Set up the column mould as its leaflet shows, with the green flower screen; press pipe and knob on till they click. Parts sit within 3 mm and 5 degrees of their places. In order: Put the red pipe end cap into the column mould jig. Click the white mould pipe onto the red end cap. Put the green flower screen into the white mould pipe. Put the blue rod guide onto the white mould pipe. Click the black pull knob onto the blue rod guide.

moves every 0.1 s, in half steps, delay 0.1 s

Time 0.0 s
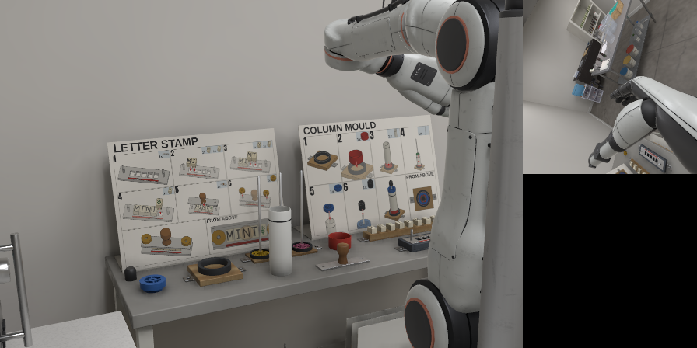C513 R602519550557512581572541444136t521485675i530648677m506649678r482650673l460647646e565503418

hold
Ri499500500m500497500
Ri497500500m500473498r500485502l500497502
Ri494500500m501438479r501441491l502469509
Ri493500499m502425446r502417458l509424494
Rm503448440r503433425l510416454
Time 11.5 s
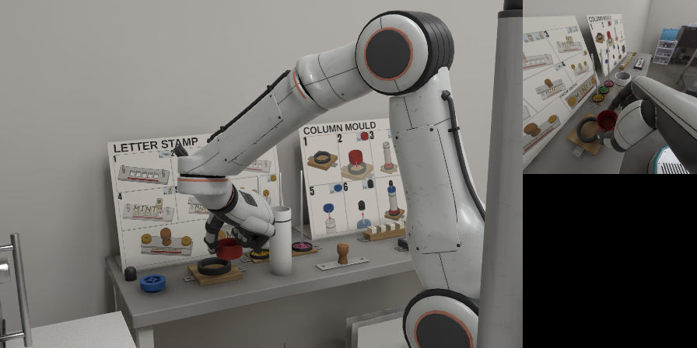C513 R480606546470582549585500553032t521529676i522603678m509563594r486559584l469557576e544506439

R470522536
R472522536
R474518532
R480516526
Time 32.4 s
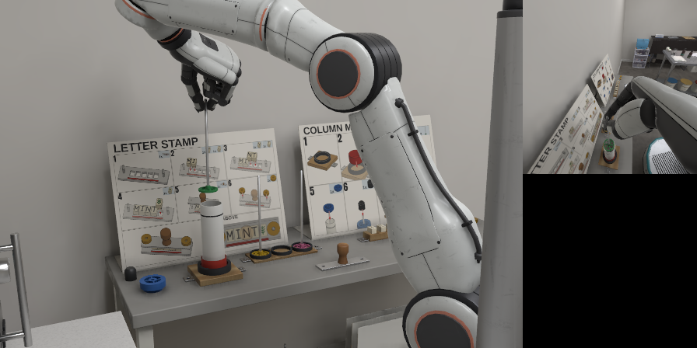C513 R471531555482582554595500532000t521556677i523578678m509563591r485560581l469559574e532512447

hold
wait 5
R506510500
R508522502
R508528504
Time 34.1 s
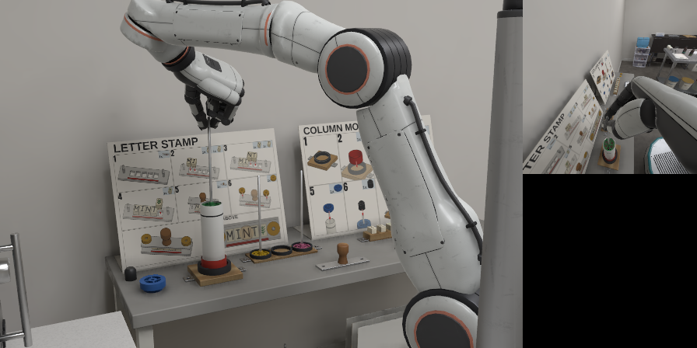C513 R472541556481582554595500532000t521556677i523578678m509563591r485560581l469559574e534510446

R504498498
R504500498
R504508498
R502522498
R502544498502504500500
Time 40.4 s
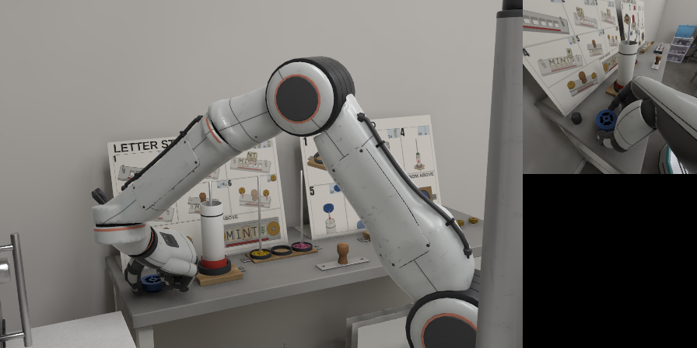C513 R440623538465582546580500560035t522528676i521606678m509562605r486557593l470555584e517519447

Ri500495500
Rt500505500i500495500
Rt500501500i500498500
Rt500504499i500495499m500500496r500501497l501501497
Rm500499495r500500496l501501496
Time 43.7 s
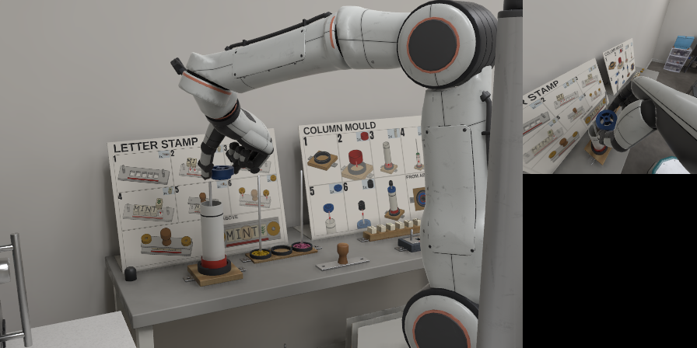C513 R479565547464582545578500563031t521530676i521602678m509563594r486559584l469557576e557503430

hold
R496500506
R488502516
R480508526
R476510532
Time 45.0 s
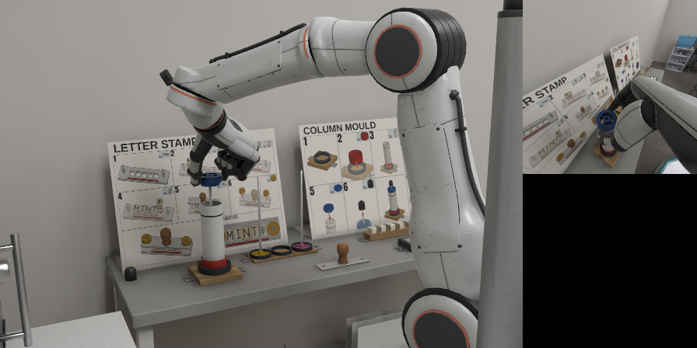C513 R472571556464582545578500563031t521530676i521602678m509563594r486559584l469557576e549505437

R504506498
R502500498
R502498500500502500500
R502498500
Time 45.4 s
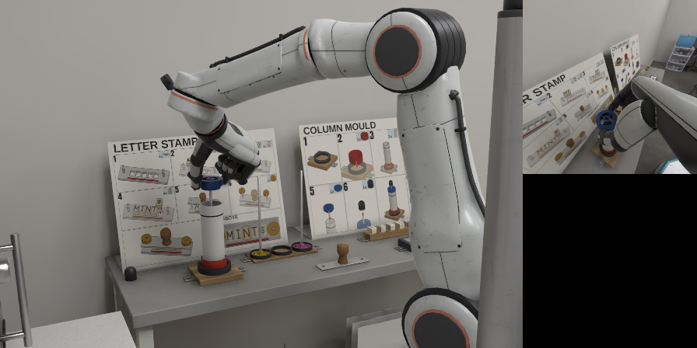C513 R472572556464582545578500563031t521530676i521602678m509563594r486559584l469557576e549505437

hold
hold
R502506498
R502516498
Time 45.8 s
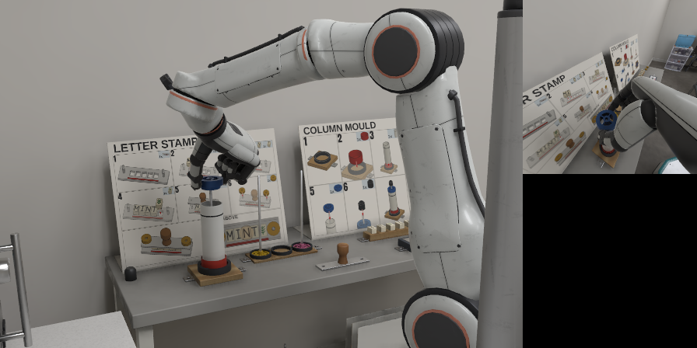C513 R472573556464582545579500562031t521530676i521602678m509563594r486559584l469557576e548505437

R502526500
R502532500
R502528498
R502520498
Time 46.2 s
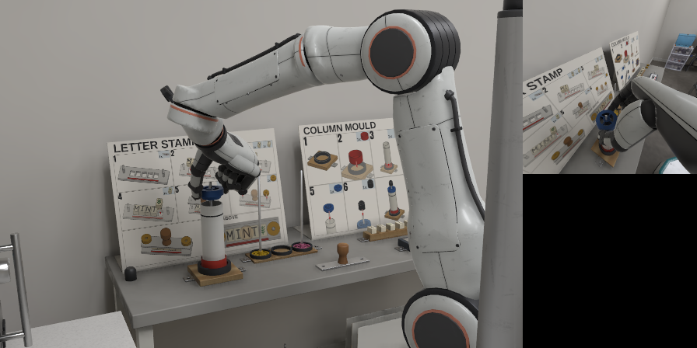C513 R472579556464582545579500562031t521530676i521602678m509563594r486559584l469557576e548505438

R504514498
R504514500
R502512500
R502508498
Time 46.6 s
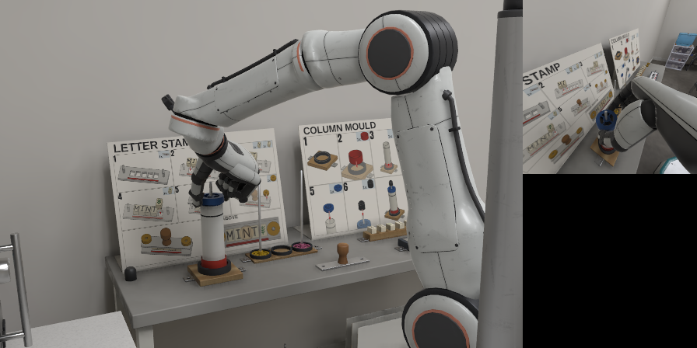C513 R472583556464582545578500562031t521530676i521602678m509563594r486559584l469557576e547506438

R502504498
hold
Rt499505499i501495499
hold
Rt499504500i501496500
R502500500t500501500i500499500
R502498500t500499500i499500500
Rt500499500i499501500
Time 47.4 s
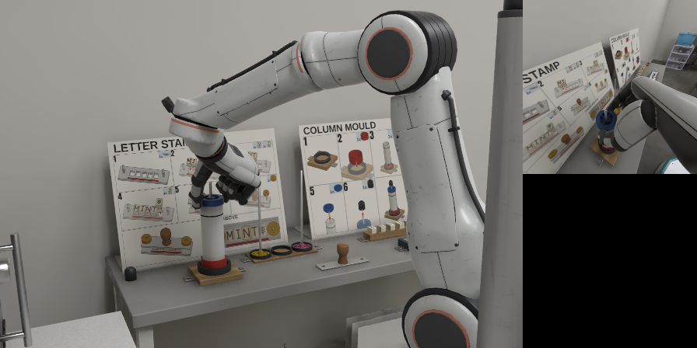C513 R472583556464582545578500562032t521529676i521602678m509563594r486559584l469557576e547506439

R502498498t500498500i500502500
R504488494t500498500i500503500
R506474488t500495500i500506500m500500502r500500502l500500501
R508464472500498500500t500496500i500505500m500499506r500499505l501498503
R508464454m500499508r500499506l501499506
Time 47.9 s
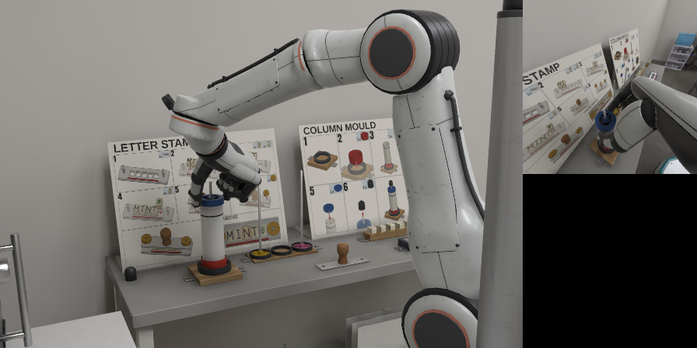C513 R473581555464582545579500562037t521526676i521606678m509563595r486559584l469557576e548505437

R500480436500498500500m500500507r500499506l501499506
R486504426500498500500m500500505r500500503
R470528424500496500500r500500503l500500502
R458546434500496500500t500504500i500497500l500500501
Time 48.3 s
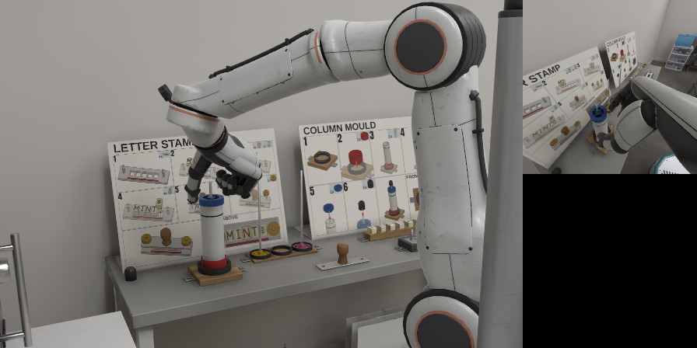C513 R471578540463581545577500563040t521524676i521609678m509562604r486558592l470556583e554504430

R444558460500496500500t500509500i500491500l500500501
R432564482500496500500t500502500i500498500
R424566506t500505499i501495499m500500498r500500498l501500498
R422564522498496502500t500501500i500497500m500500501r500500501l501500500
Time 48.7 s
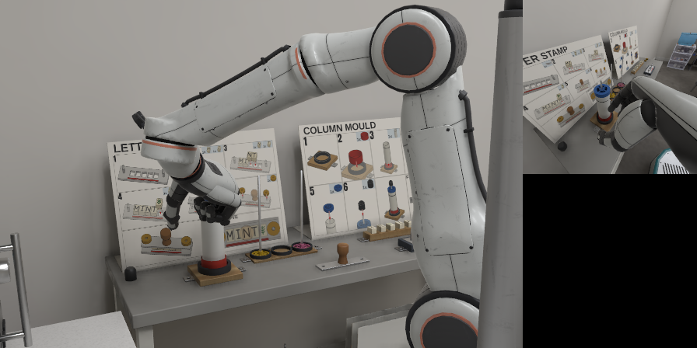C513 R460589532462581545576499565032t521530676i521604678m509561605r486558593l470556584e547505433

R422564532500494502500t500503500i500496500
R428562536500494502500t500502501i500496501l500500501
R438554534500494502500t500503500i500496500
R450546532t500504500
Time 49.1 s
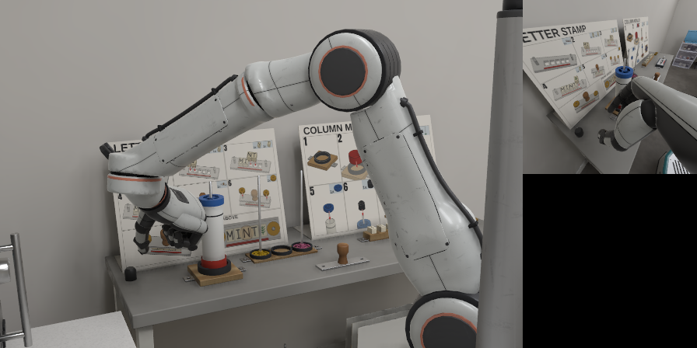C513 R443603538462581544574499567027t521532676i522600678m509561606r486557594l470556584e529512442

R462536526i500496499m500501499r499500499
R476524520t500501500i500499500m500501500r499500500
R488514514t500501500i500498500
R494508508t500504499i500495499m500500496r500500496l500501497
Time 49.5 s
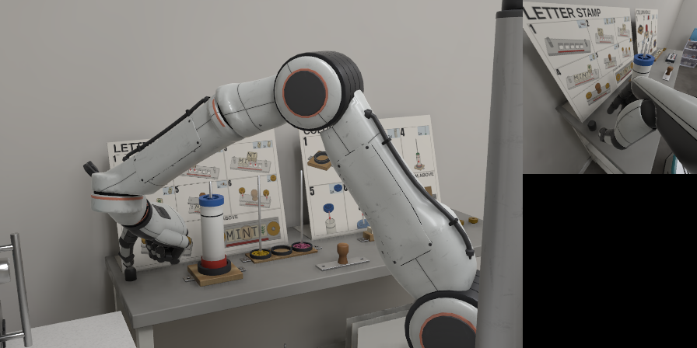C513 R433611544461581543573500568023t521535676i522597678m509562605r486557594l470555584e519518448

R498504504t500501500i499500500m499500500r501500500l501500500
Rt500499500r500500501l500500501
hold
Ri500501500m500500501l500500501
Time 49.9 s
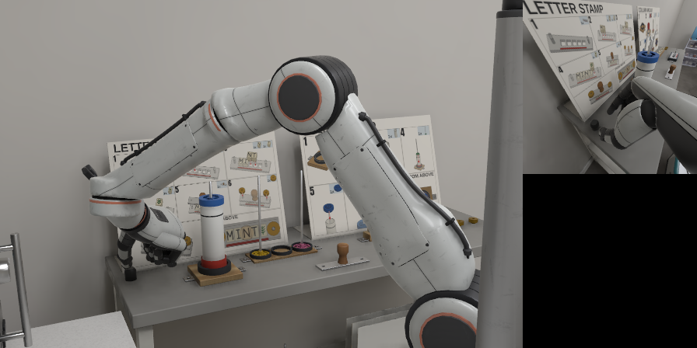C513 R432613545460581543573500568021t521537676i521596678m509562604r486557593l470556584e518519448

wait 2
R498506506
R492516512
R486526518
R484528520
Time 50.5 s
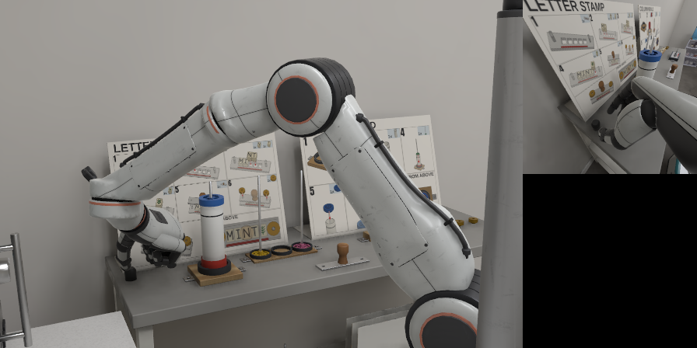C513 R431614547460581543573500568022t521536676i522597678m509562605r486557594l470556585e517520450

R482528520
R482526520t500502500i500498500
R486522516t500504500i500495500
R492514512
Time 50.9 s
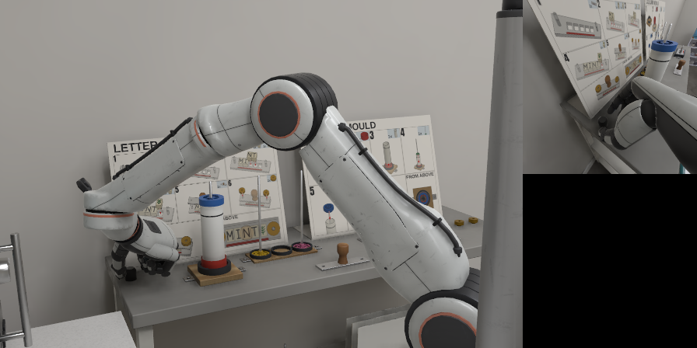C513 R427621551460581543573500568022t521536676i522596678m509562605r486557594l470556585e511526453

R496506506t500503501
Rt500499500
Rt500503499i500495499m500500497r500500497l501500498
Rt500504499i500494499m500499495r500500496l501500496
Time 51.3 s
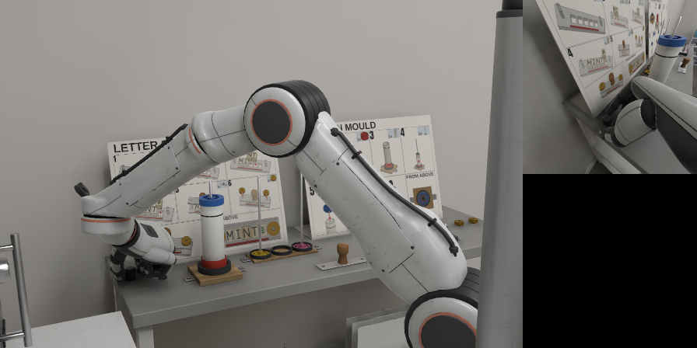C513 R425623553460581543573500568016t522540677i522592678m509562605r486557594l470556585e509528455

Rt500503500i500496499r500500496
Rt500502500i500498500m500500495r500500496l501501496
Rr500501496
Rm500501497l500501497
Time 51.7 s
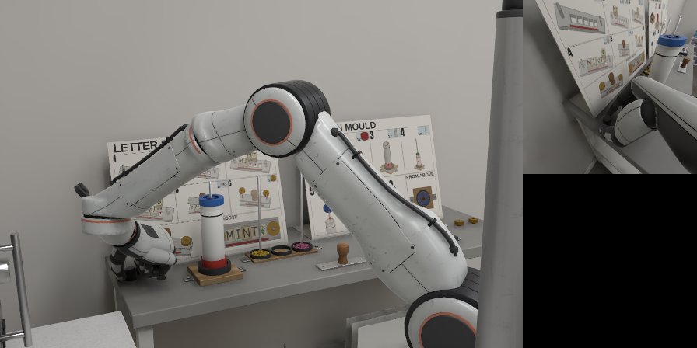C513 R425623553460581543573500568011t522543676i522588678m509562599r486557588l470556580e509528455

Rt499502500i500498500r500501498
hold
hold
R504486498t500503499i500497499
R506470498
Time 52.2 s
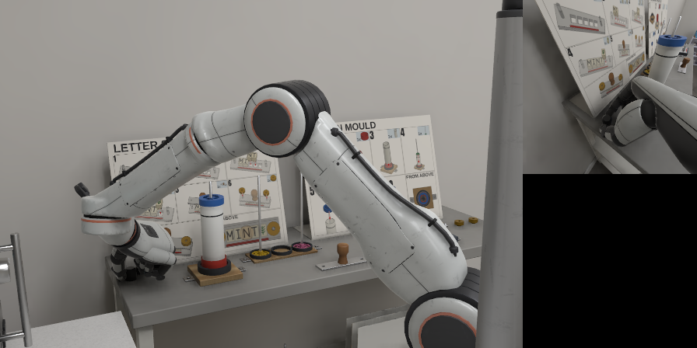C513 R425622553460581543573500568010t522543676i522587678m509562597r486558586l470557577e510527454

R512444494
R522424488500502500500t500503500
R536410480500506500500
R548408474500506500500
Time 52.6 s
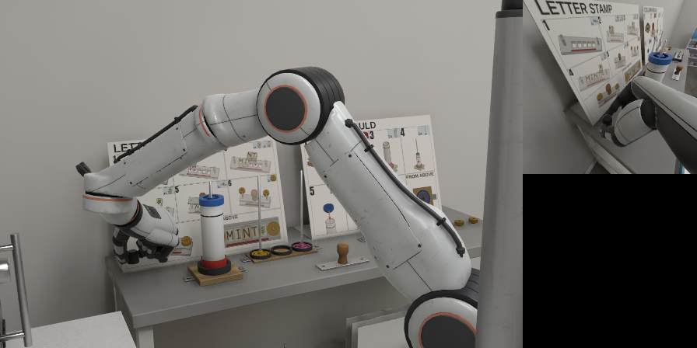C513 R428610551460581544574500567010t522543676i522587678m509562597r486558586l470557577e514523452

R556410470500506500500
R562414470500506500500
R568418474498508500500
R572422478498508498500t500504499i500496499m500500499
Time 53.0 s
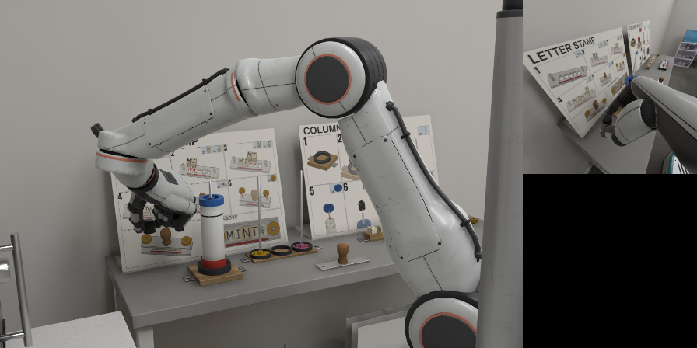C513 R443589544462580546577500564010t522543677i522587678m509562597r486558586l470557577e530511443

R576426484500506498500t501505499r500501499
R582430490500506500500m500500498l500500499
R588438500498508500500r500501498
R590444508498508498500
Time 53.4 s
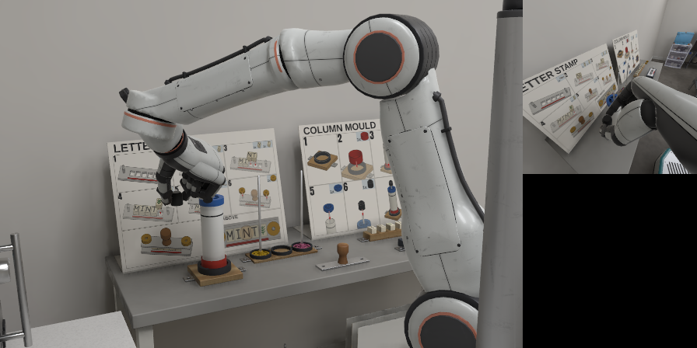C513 R458575542463580547579501561010t522544677i522587678m509562595r486559585l469557577e542506437

R582454514500506498500
R572462516500506498500
R556476518
R536484518
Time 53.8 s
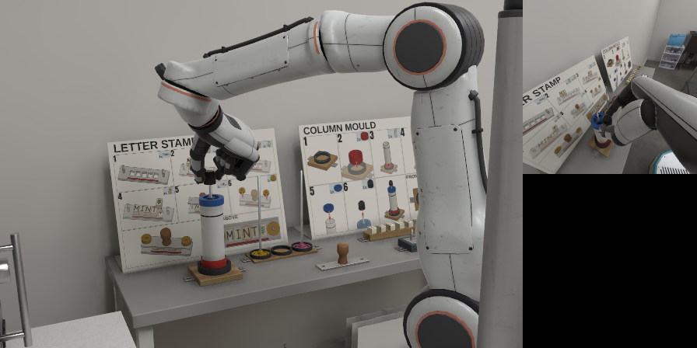C513 R474566545466581548582500558010t522544677i522587678m509562595r486559584l469557576e553504432

R518494518
R508498514t500503499i500497499
R502500508m500500501r500500501
Rl501500501
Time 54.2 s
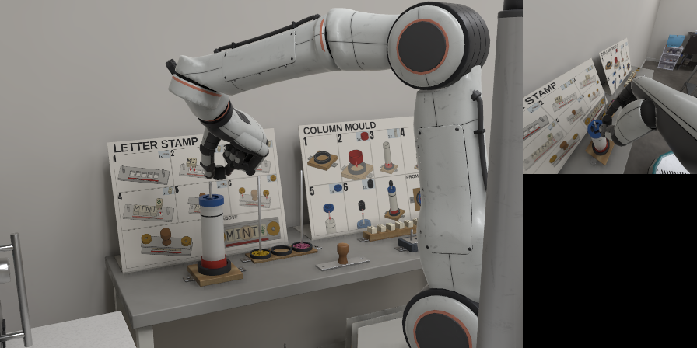C513 R477565548466581548582500557010t522543676i522587678m509562595r486559584l469557576e554504431

hold
hold
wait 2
R494500510
R486504522
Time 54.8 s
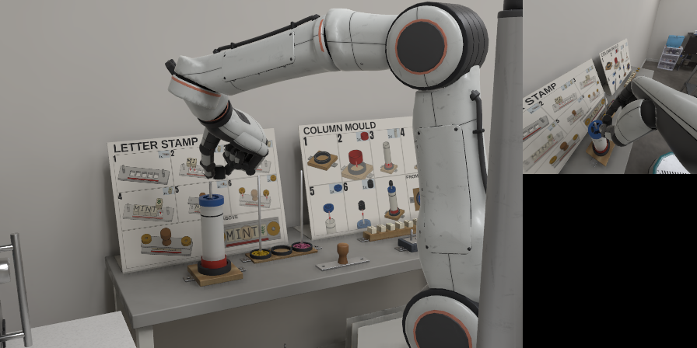C513 R477565548467581548582500557010t522543676i522587678m509562596r486559585l470557577e554504432

R478508532
R478508536
R484510526
R494512512
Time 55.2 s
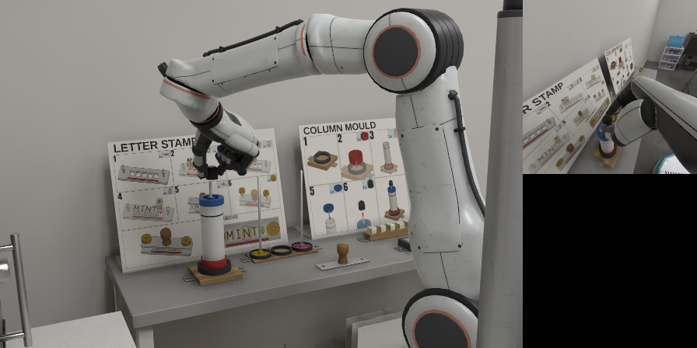C513 R472568556467581548582500557010t522543676i522587678m509562596r486559585l470557577e547505438

R500512502502500502500
R502512500
hold
hold
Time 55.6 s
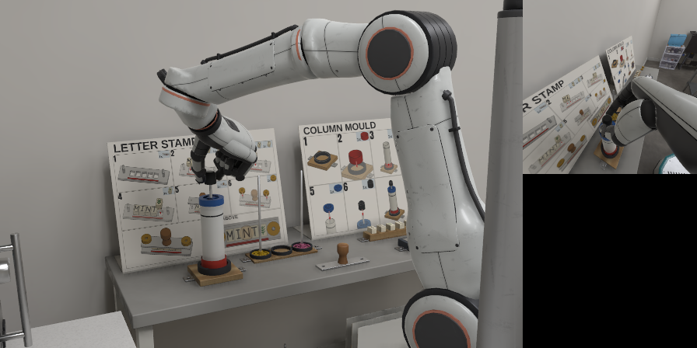C513 R472570556466581548582500557010t522543676i522587678m509562596r486559585l470557577e547506438

R502498498
hold
Rt500505499i501496499m500500501r499499501l500500501
R502502498t500509498i501492498m499500500r499500500l501500500
R502504500t501513497i502488497m500500497r500501498l500501498
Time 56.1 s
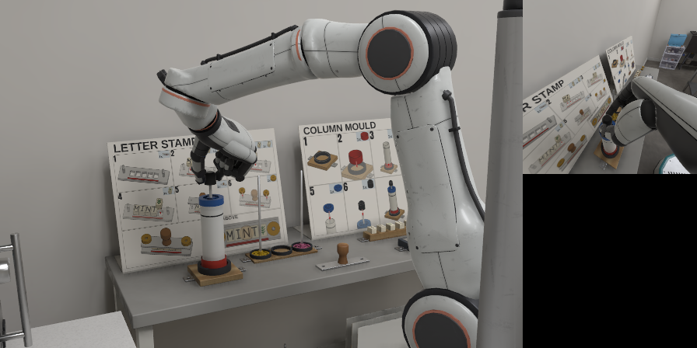C513 R472570556466581548582500557010t522544676i522587678m509562596r486559585l470557577e547506438

R502506500i502487497m500500496r500501496l501501497
R502506500m500500496l500501497
Rm500501497r500501497l500501497
R502500498m500501497r500501497
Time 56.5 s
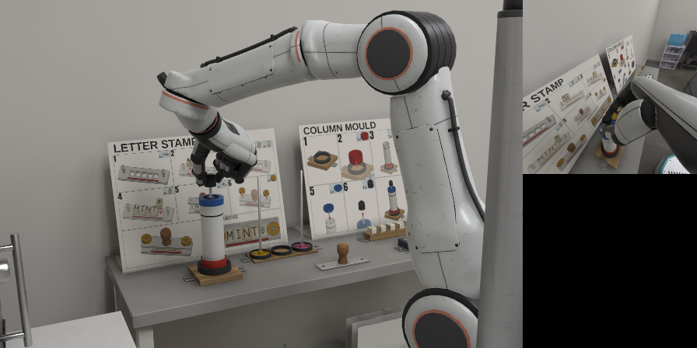C513 R472571556466581548582500557008t522545676i523586678m509563592r486559582l469558575e546506438

Rt501516495i502485495m500501498r500502498
Rt501519494i502482494
R502502500t501516495i502484495m500501499r499501499l500501499
R502506500t501514496i502487496
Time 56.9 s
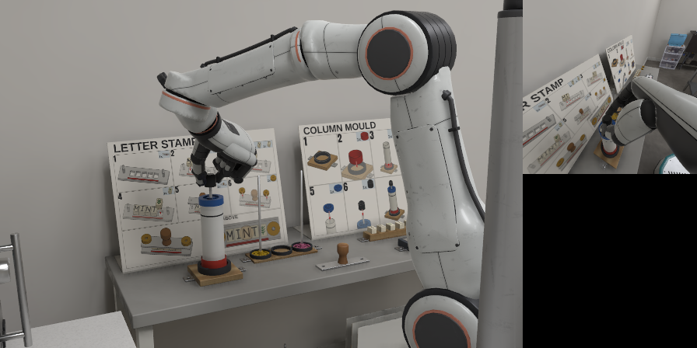C513 R472571556466581548582500557009t522545676i522586678m509564589r486561580l469559573e546506438

R502510500500500498500t502517495i503484494
R502514500498500496500t501520494i503481493
R502520500498500496500t501523493i503478493
R502522500t501526491i504476491
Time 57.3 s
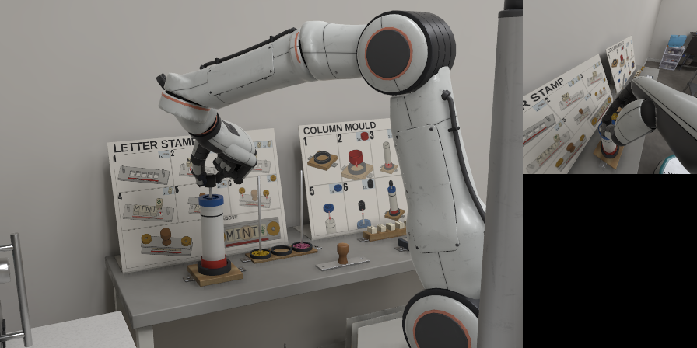C513 R472572556467581549582499557009t523545676i523586677m509565589r485561579l468560572e546506438

R502526500498500496500t501529490i505473490
R500524500t501528490
hold
hold
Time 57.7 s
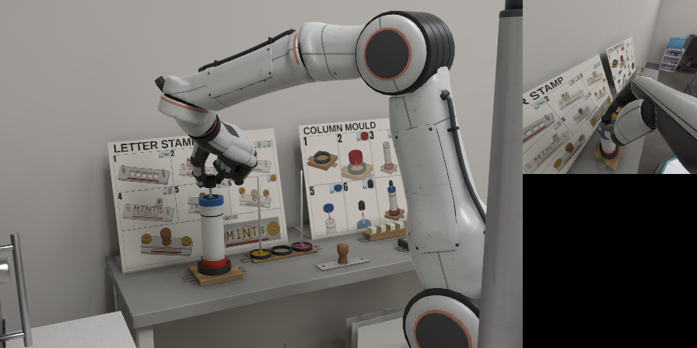C513 R472573556468581549582497558008t525546676i524586678m509565589r485561579l468560572e546506439

hold
R502510502498502502500
R502500502498502506500t499521494i502479493
R502498502t500507498i500493498
R502498500t501500500i500501500
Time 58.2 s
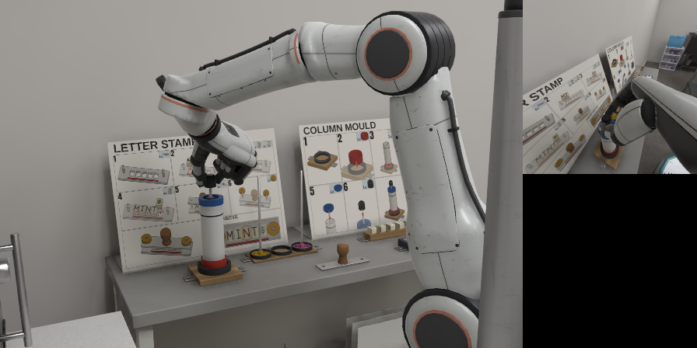C513 R472572556467581549582499557008t525545676i524586678m509565589r485561579l468560572e546506438

Rt501499500
R502498500t501499500i500501500
Rt501498500i500502500
R502496500t500495500i500507500m500499503r500499502l500499502
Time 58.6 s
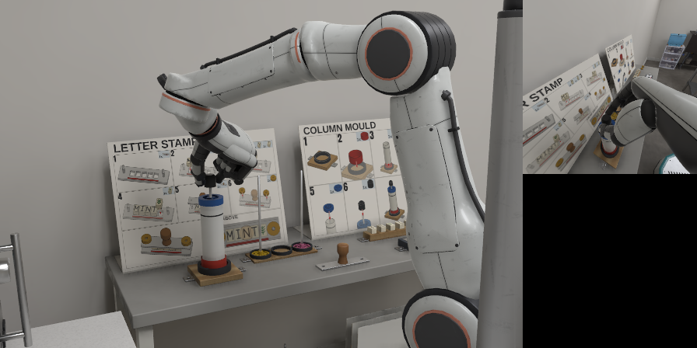C513 R472572556467581548582500557013t525542676i524589678m509565589r485561579l468560572e546506438

R504488496t498492500i499509500m500498509l502496504
R508480490t497495500i498506500m500497510r500497508l501498504
R512468482m499499510r500498505l501498507
R518460476t498500500m499500507r500498509
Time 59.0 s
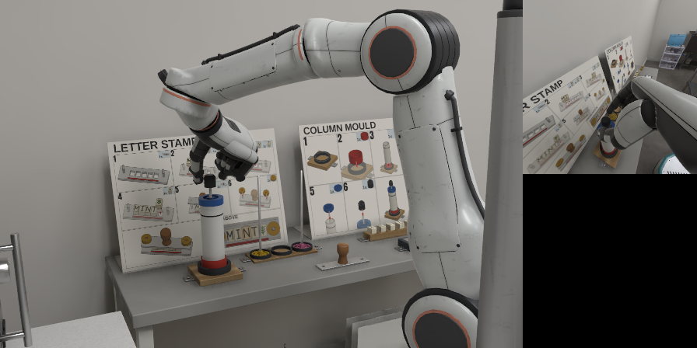C513 R473569555467581548582500557022t523536676i523597678m509562598r486558585l469557576e547505437

R528458464i499500500m500500503r500499507l501500503
R536458450m500500503r500499506l501500502
R542456440l501500502
R544458440t500497500i500503500l500500502
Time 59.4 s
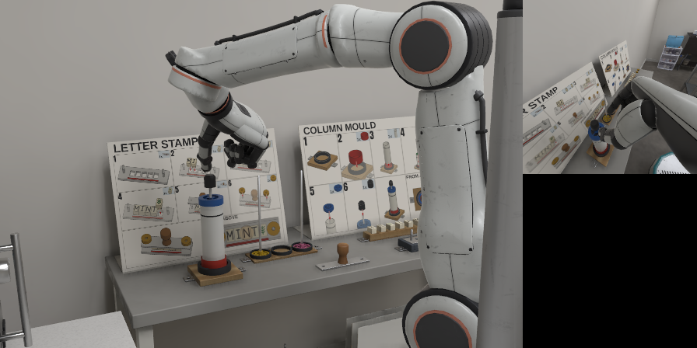C513 R480559544466580549582500557022t522536676i522597678m509561604r486557593l470556582e558503428

R538464446t500495500i500505500l500500502
R532470456
R522480472
R514488484l501499501
